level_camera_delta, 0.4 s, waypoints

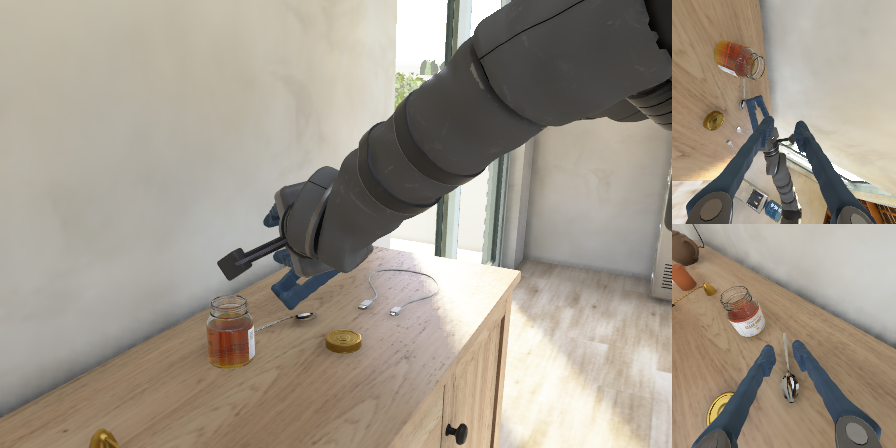R -84 387 921, -74 58 -34, -42 0 91, 28. L -71 228 738, -29 34 89, -27 -92 27, 32. Camera 445, 0 27 96, 100 0 0

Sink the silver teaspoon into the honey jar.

R488542496500501501492 L500500500
